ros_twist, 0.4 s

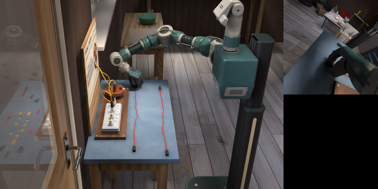R 505 -361 16, -4 -9 -99, -100 3 4, 18, tips 15 28 125, 24 62 125, 6 61 126, -10 40 66, -21 39 59. Base. Camera 488 1500 1001, -1 -87 -49, -100 1 0

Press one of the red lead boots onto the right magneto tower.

twist: {linear: {x: 0.000, y: 0.000, z: 0.000}, angular: {x: 0.00, y: 0.00, z: 0.00}}
gripper: {position: 0.001}
thumb: {thumb_x: 0.000, thumb_y: 0.003, thumb_z: -0.001}
index: {index_x: 0.000, index_y: -0.019, index_z: 0.000}
middle: {middle_x: 0.000, middle_y: -0.003, middle_z: -0.001}
ring: {ring_x: 0.000, ring_y: 0.000, ring_z: 0.000}
little: {little_x: 0.000, little_y: 0.000, little_z: 0.000}
cmd_vel: {linear: {x: 0.000, y: 0.000}, angular: {z: 0.000}}
